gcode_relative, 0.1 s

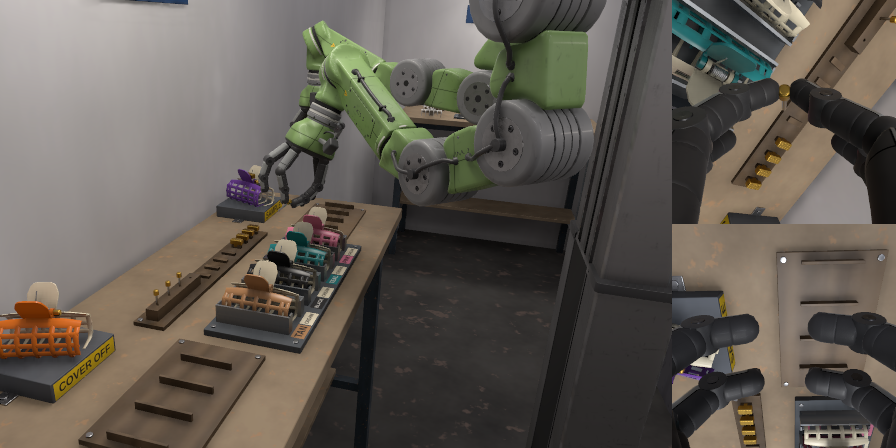R 524 -439 1032, 0 0 -100, -100 0 0, 26, tips 18 -21 131, 18 21 131, -18 20 130, -18 -20 130. L 459 -37 1017, 34 23 -91, 73 55 41, 4, tips 19 10 147, 18 -10 147, -18 -40 147, -18 41 147. Base. Camera 127 899 1333, 23 -91 -35, -96 -26 4

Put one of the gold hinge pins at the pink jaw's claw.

T2 G91 G1 X-15.5 Y-8.7 Z0.1 A-4.1 B-2.6 C4.0 S0.0
